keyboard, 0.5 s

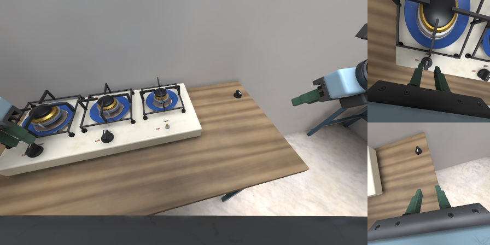R 321 246 267, -9 88 47, 98 0 19, 34. L -418 301 178, -1 100 3, 98 0 22, 28. Base. Head 0 52. Camera 419, 0 79 62, 100 0 0

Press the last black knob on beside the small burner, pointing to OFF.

R> a12 f13 w24 k3 q20 l1 L> d52 r38 w44 i14 e9 j2
